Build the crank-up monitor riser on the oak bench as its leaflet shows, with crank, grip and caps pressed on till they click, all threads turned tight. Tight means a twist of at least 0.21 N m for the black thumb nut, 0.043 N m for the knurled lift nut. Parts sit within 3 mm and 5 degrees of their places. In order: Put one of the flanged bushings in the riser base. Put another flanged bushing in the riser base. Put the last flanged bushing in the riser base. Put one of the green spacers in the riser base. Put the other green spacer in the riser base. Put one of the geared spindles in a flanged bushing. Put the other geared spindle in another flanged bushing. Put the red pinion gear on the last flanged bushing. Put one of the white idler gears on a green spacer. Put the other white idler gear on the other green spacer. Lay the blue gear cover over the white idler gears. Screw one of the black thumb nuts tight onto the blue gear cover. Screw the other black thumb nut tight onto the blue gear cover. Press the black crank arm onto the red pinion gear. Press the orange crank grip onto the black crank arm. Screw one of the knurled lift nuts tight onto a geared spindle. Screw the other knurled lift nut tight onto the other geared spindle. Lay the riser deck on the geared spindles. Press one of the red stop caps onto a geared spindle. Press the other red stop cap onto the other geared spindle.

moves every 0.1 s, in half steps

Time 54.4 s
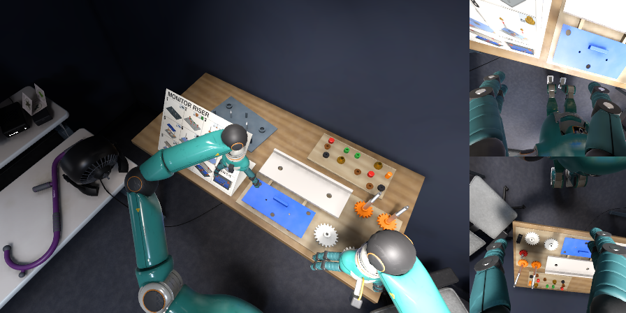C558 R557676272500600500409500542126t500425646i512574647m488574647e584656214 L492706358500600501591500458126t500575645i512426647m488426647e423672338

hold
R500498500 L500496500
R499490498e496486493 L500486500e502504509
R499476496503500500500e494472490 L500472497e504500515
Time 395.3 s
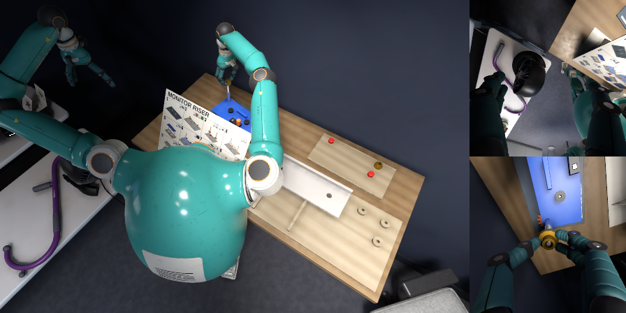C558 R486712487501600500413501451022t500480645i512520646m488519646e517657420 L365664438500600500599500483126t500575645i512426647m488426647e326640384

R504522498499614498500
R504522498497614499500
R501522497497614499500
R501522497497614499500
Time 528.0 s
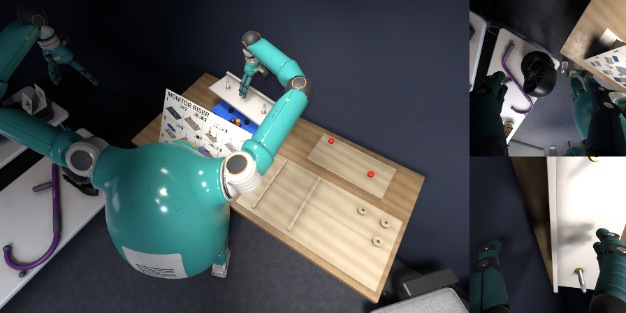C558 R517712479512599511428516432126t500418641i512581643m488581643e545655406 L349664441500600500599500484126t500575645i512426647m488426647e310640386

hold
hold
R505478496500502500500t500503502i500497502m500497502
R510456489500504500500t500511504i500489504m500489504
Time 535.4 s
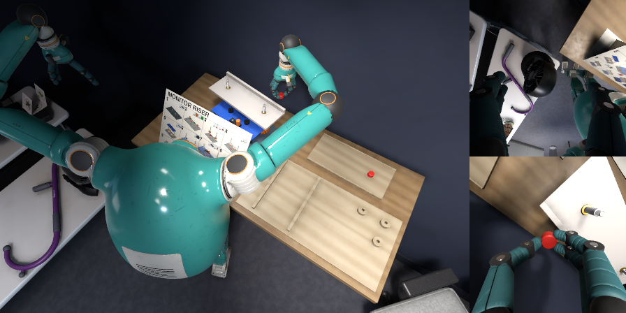C558 R541708459500600500401500486016t500483645i512516646m488515646e561652387 L349664441500600500599500484126t500575645i512426647m488426647e310640386

R406484550500474500500
R406486550500474500500
R407484551503474501500
R408488549503474501500
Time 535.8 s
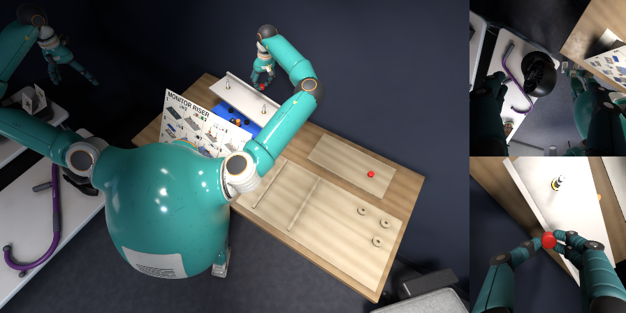C558 R521704470500600500406500467016t500483645i512516646m488515646e549651401 L349664441500600500599500484126t500575645i512426647m488426647e310640386

R408492549500474500500
R406494550500474500500
R404494550502474499500
R410498548502474499500
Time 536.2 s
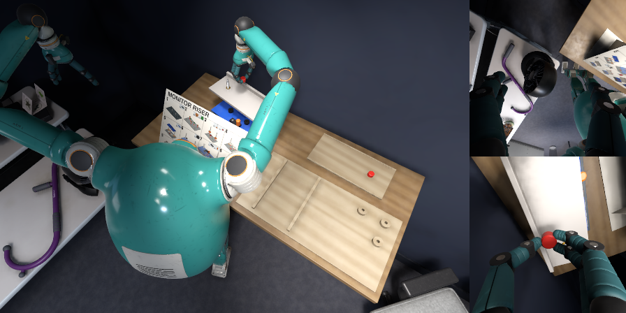C558 R501703481500600500414500449016t500483645i512516646m488515646e532652413 L349664441500600500599500484126t500575645i512426647m488426647e310640386

R414502548500474500500
R428506540500480500500
R445510529502484499500
R467510519503490501500t500509497
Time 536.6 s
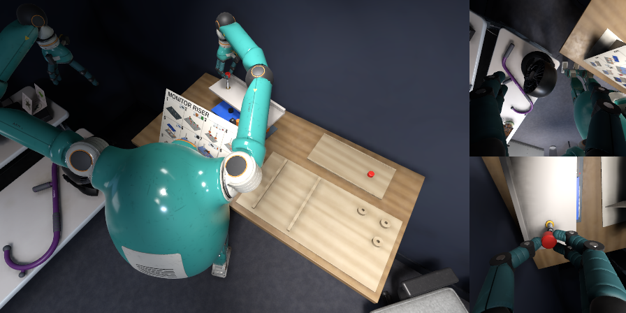C558 R485704490500600499423500436016t500483645i512516646m488515646e512655421 L349664441500600500599500484126t500575645i512426647m488426647e310640386

R483508510
hold
R500504500
hold
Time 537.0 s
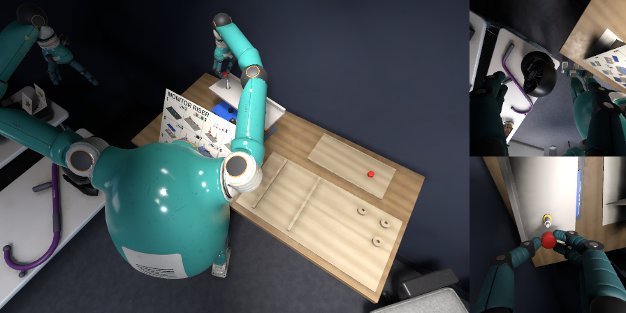C558 R483705491500600500424500435016t500483645i512516646m488515646e510655421 L349664441500600500599500484126t500575645i512426647m488426647e310640386

hold
hold
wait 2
R510502489
R519504478499500503500
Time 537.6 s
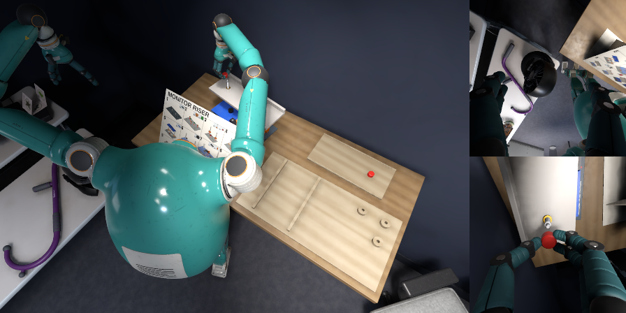C558 R483705490500600500424500435016t500483645i512516646m488515646e512655421 L349664441500600500599500484126t500575645i512426647m488426647e310640386

R518506481
R509506491
R502506499
R500506500
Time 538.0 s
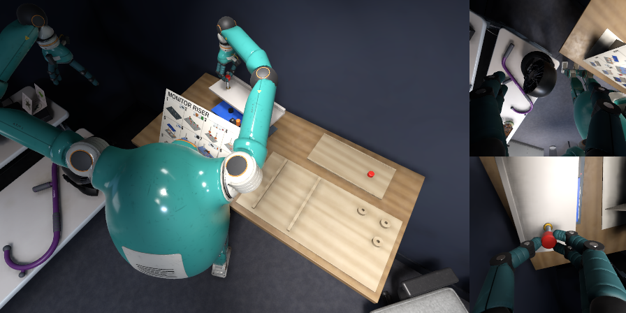C558 R486707488498600500424499435016t500483645i512516646m488515646e518656420 L349664441500600500599500484126t500575645i512426647m488426647e310640386

R500508500
R500508500
R500508500
R500506500
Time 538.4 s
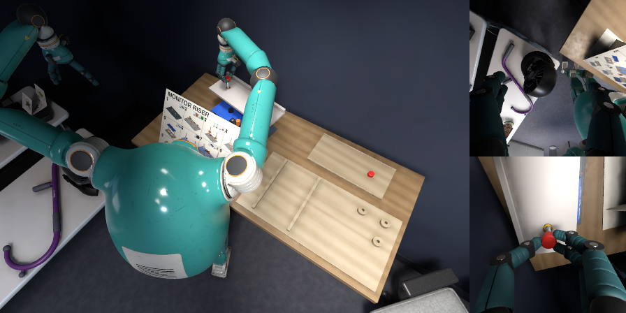C558 R486708487498600500424499435016t500483645i512516646m488515646e518656420 L349664441500600500599500484126t500575645i512426647m488426647e310640386

hold
hold
hold
R500504500
R500508500
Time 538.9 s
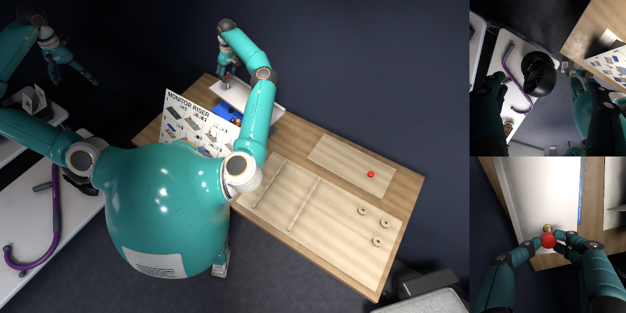C558 R486709488498600500424499435016t500483645i512516646m488515646e518657420 L349664441500600500599500484126t500575645i512426647m488426647e310640386

R500512500
R500510500
R500510500
R500512500t500510496i500491497m500493497
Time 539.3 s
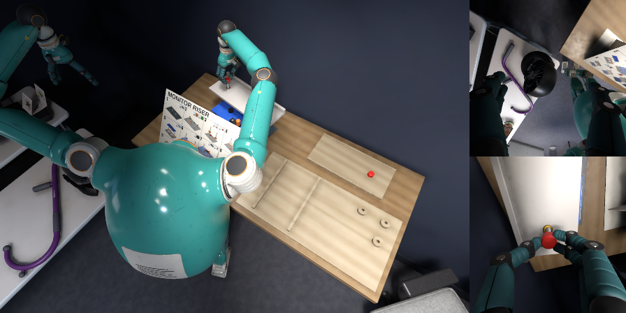C558 R486710488498600500424499435016t500483645i512516646m488515646e518657420 L349664440500600500599500484126t500575645i512426647m488426647e310640386

Rt500512496i500490497m500491497
Rt500512495i500490496
Rt500513495i500488496m500490497
hold
Rt500514494m500489496
R502506499
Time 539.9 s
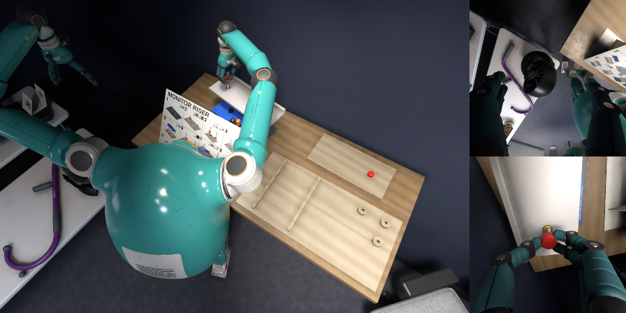C558 R486711487498600500424499435015t500483644i512516646m488515646e518658420 L349664441500600500599500484126t500575645i512426647m488426647e310640386

R502502499
R500498500
R500496500
R500496500
Rt500509497i500491497m500494498
R500496500m500493498
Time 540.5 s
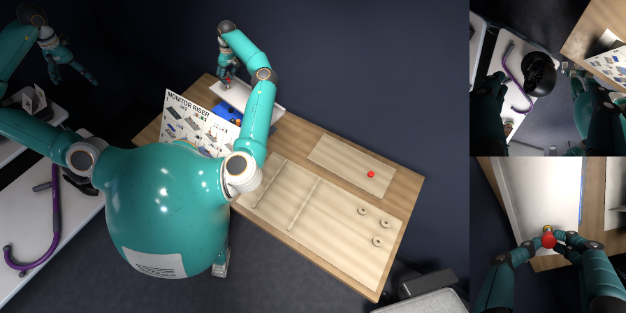C558 R486710488498600500424499435015t500483645i512516646m488515646e518657420 L349664441500600500599500484126t500575645i512426647m488426647e310640386

Rt500511496i500490496m500492497
Rt500514495i500488496m500490496
R500500500t500513495i500489496m500491496
R499502498t500510496i500492497m500493497
Rt500503499i500497499m500498499
Rt500499500i500501500m500501500
Rt500498500i500502500m500502500
Rt500497500i500503500m500503500
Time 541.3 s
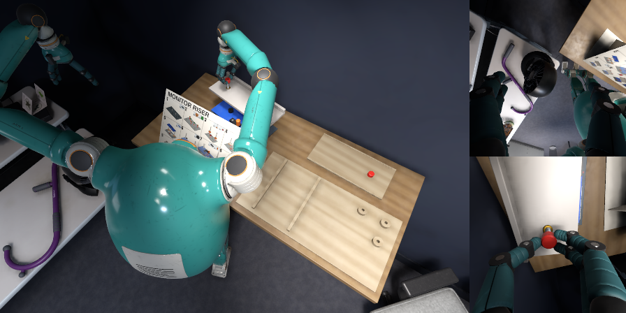C558 R486710487498600500424499435020t500481645i512518646m488517646e518657420 L349664441500600500599500484126t500575645i512426647m488426647e310640386

Rt500497500i500503500
Rm500502500
Rm500503500
Rt500499500i500501500
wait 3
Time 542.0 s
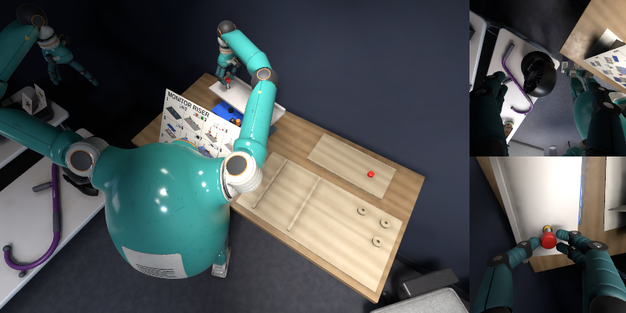C558 R486710487498600500424499435026t500478645i512521647m488521646e518657420 L349664441500600500599500484126t500575645i512426647m488426647e310640386

R502476499t500498500i500501500m500501500
R509454496
R532446479i500501500
R558456458i500501500
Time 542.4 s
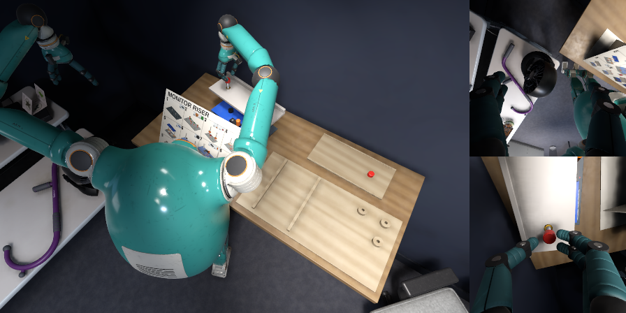C558 R489703485499600500424499435028t500476645i512522647m488522646e521653418 L348664441500600500599500484126t500575645i512426647m488426647e310640386

R578472445
R588488438500502500500
R592502436e594488437
R591506434
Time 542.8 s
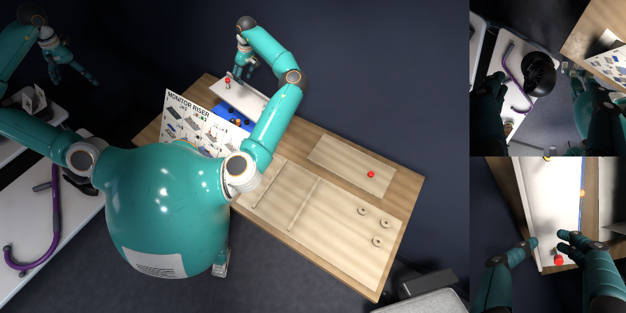C558 R507699473499600501424499436029t500476645i512522647m488522646e542650406 L349664441500600500599500484126t500575645i512426647m488426647e310640386

R589512435
R590516437497502499500
R590516437
R588518438
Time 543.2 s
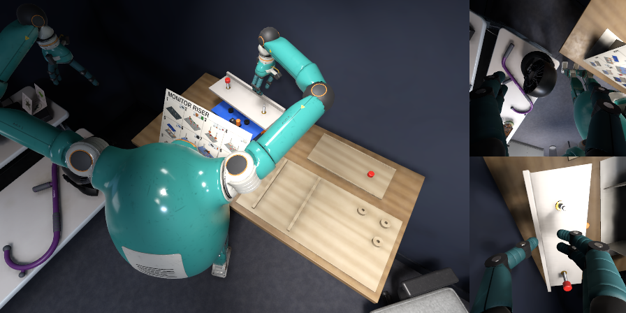C558 R526702459499600500423499436029t500476645i512522647m488522646e558650391 L349664441500600500599500484126t500575645i512426647m488426647e310640386

R588520438500502500500
R588522438
R588524438
R588524438499500498500
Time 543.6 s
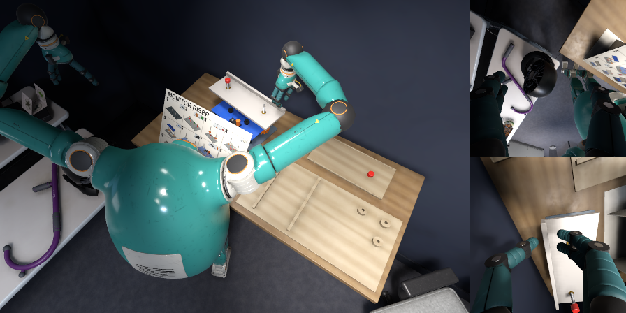C558 R545707445499600500422499437029t500476645i512522647m488522646e568652373 L349664441500600500599500484126t500575645i512426647m488426647e310640386

R586524439499502498500
R588526438
R588528438
R588528438
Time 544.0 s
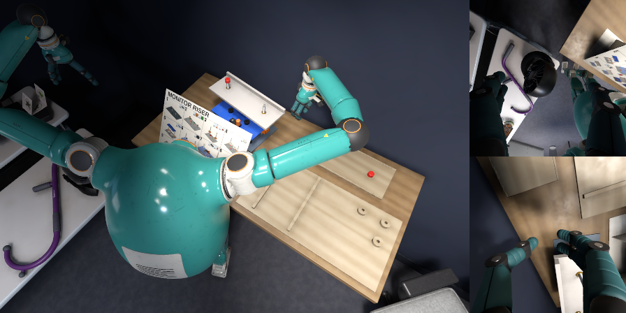C558 R564713431499600500422499438029t500476645i512522647m488522646e573653357 L349664441500600500599500484126t500575645i512426647m488426647e310640386

R586528439499502498500
R586528439
R586530439
R589532440502502499500
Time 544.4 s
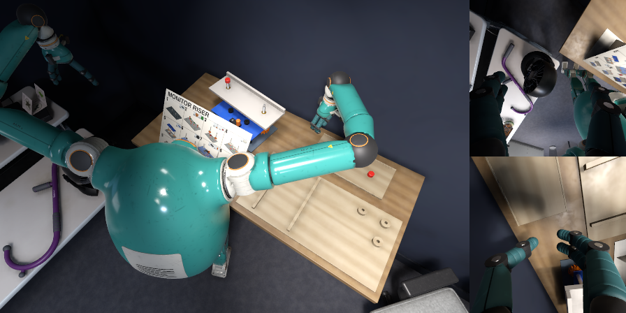C558 R583719418499600499421499438029t500476645i512522647m488522646e574652344 L349664441500600500599500484126t500575645i512426647m488426647e310640386

R589532440
R586532439
R586532439499502498500
R586534439
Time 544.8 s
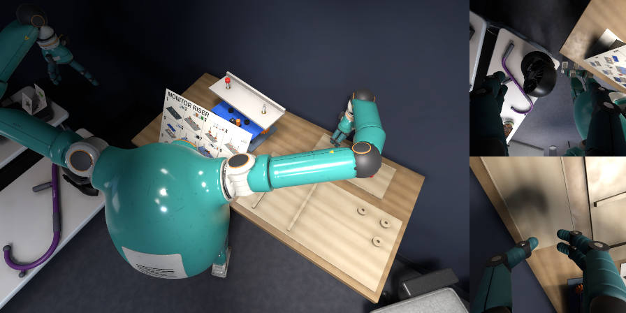C558 R602726405499600500421499439029t500476645i512522647m488522646e574651337 L349664441500600500599500484126t500575645i512426647m488426647e310640386

R585536441
R586536439
R586538439501502497500
R583540442
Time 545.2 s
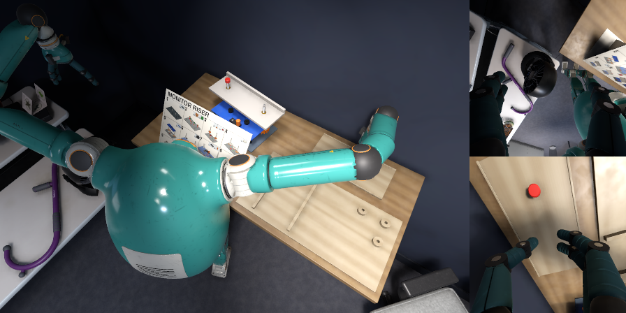C558 R620734391499600500420500440029t500476645i512522647m488522646e574653337 L349664441500600500599500484126t500575645i512426647m488426647e310640386

R572536450
R560532457
R541528470
R525522482499502498500
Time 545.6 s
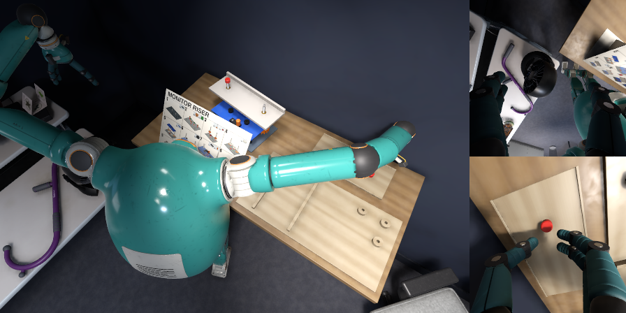C558 R633742382499600500420500440029t500476645i512522647m488522646e576657341 L349664441500600500599500484126t500575645i512426647m488426647e310640386

R512512492
hold
hold
hold
hold
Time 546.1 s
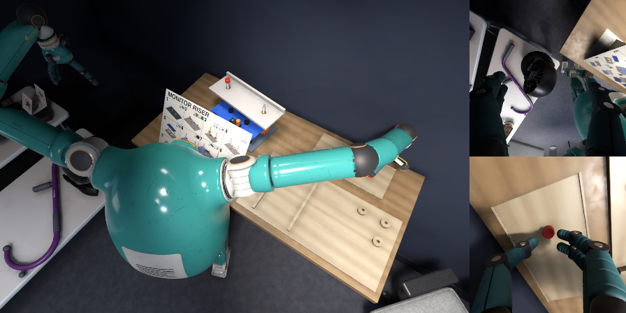C558 R634743381500600500420500440029t500476645i512522647m488522646e576658342 L349664441500600500599500484126t500575645i512426647m488426647e310640386

R500520500
R500538500
R499540498
R499530498
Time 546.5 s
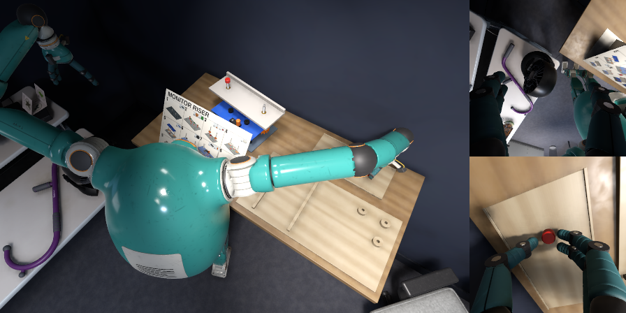C558 R634749381500600500420500440029t500476645i512522647m488522646e576661343 L349664441500600500599500484126t500575645i512426647m488426647e310640386

R500520500
R500514500
hold
hold
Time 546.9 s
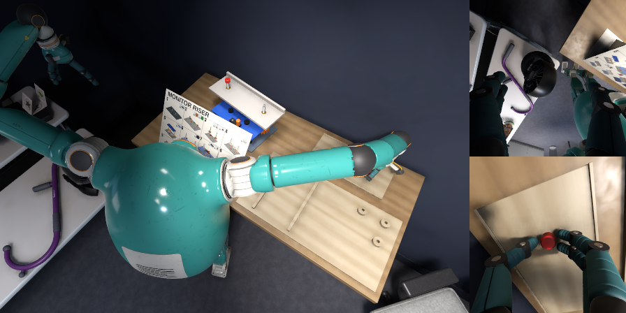C558 R634752381500600500420500440029t500476645i512522647m488522646e577662344 L349664441500600500599500484126t500575645i512426647m488426647e310640386

R500500500t500504500i500496500m500497500
Ri500495500m500496500
Rt500504500i500495500
Rt500504500i500496500m500496500
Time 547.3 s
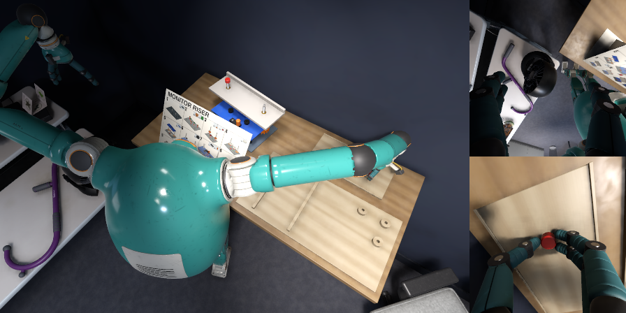C558 R634752381500600500420500440021t500480645i512518647m488518646e577662344 L349664441500600500599500484126t500575645i512426647m488426647e310640386

Rt500504499i500497499m500498500
Rt500513495i500490496m500490497
Rt500522490i500483493m500483493
Rt500522490i500483493m500482493
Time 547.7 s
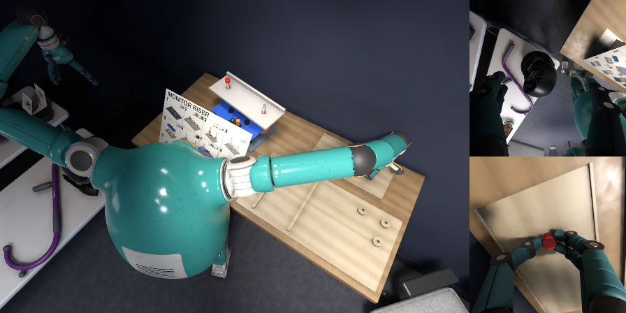C558 R634752381500600500420500440014t500484644i512515645m488516646e577662344 L349664441500600500599500484126t500575645i512426647m488426647e310640386

Rt500519491i500484494
Rt500518492i500485495m500484494
Rt500516493i500486495m500485494
Rt500515493i500487495m500486495
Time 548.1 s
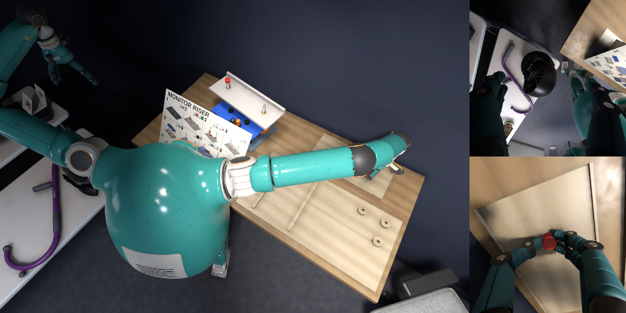C558 R634752381500600500420500440014t500484644i512515646m488516646e577662344 L349664441500600500599500484126t500575645i512426647m488426647e310640386

Rt500514494i500488495m500487495
R500498500t500513495i500489496m500488496
R500488500
R496474502t500512495i500490496
R481460511m500489496
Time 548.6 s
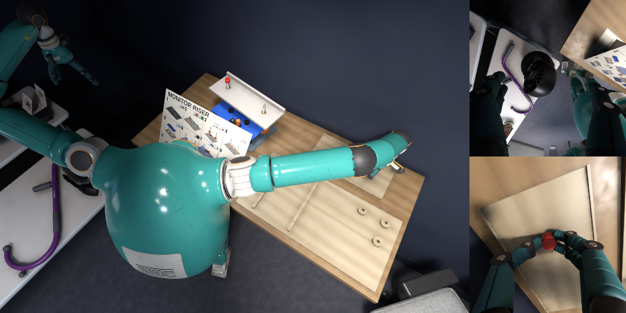C558 R634750381500600500420500441014t500484644i512515646m488516646e576661343 L349664441500600500599500484126t500575645i512426647m488426647e310640386

R462450524t500512495i500491497
R441446536t500511496m500490496
R426448545
R420450550501498502500
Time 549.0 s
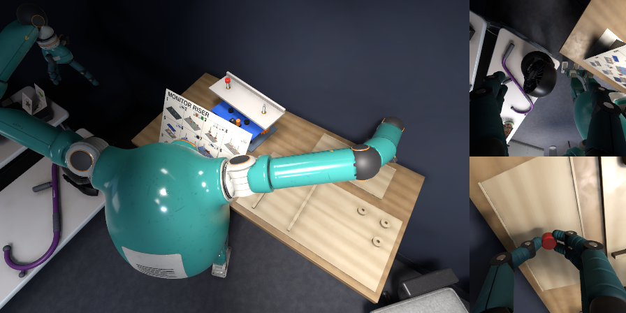C558 R625740387501600500420501441015t500484645i512515646m488516646e574653337 L349664441500600500599500484126t500575645i512426647m488426647e310640386

R420454550i500492497
R418456551t500511496m500491497
R416458552
R413460551499500503500
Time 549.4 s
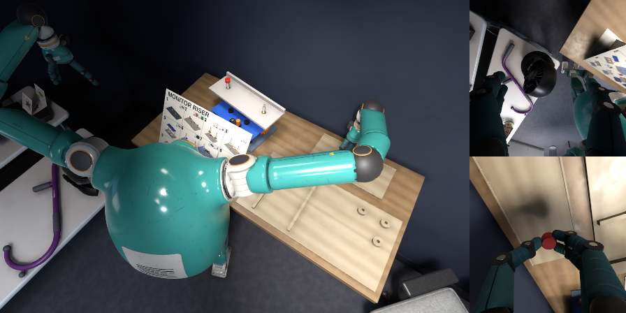C558 R605729399501600500420501440015t500484645i512515646m488516646e573650334 L349664441500600500599500484126t500575645i512426647m488426647e310640386

R413462551t500510496
R414462553i500493498
R414464553
R412464553
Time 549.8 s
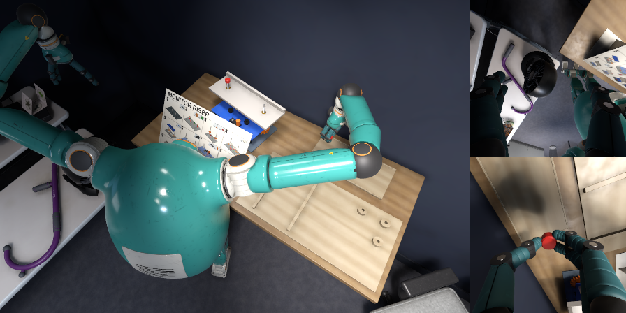C558 R586721410500600500420500440015t500484645i512515646m488516646e574650337 L349664441500600500599500484126t500575645i512426647m488426647e310640386

R412466553
R414466553
R414466553499498503500e500506553
R414468553
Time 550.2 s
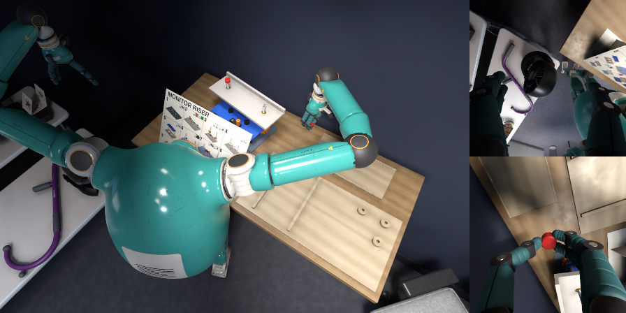C558 R568713422500600500420500440015t500484645i512515646m488516646e574652347 L349664441500600500599500484126t500575645i512426647m488426647e310640386

R410468554t500509497m500492497
R412472553
R412472553
R412476553
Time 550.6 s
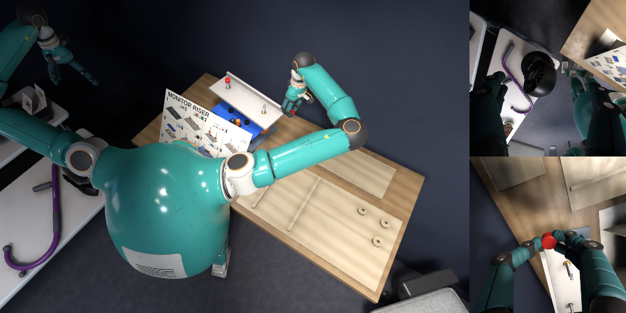C558 R549707433500600500420500439015t500483645i512515646m488516646e572654363 L349664441500600500599500484126t500575645i512426647m488426647e310640386

R410476554t500509497i500494498e473498581
R412480553t500508497e467496581
R416484552e464498576
R431496542
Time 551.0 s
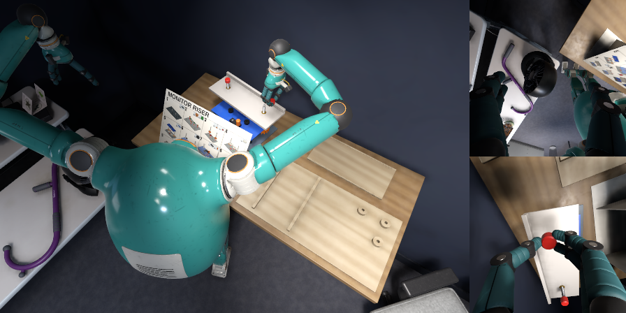C558 R530702445500600500420500440015t500483645i512515646m488516646e566654380 L349664441500600500599500484126t500575645i512426647m488426647e310640386

R447502533501498502500
R469510519
R486510508m500493497
R496508502
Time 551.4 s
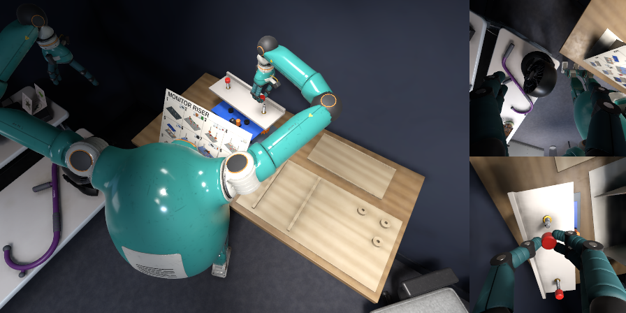C558 R522703450500600500421500439015t500483645i512515646m488516646e562655387 L349664441500600500599500484126t500575645i512426647m488426647e310640386

hold
hold
Rt500509496m500492497
R500500500
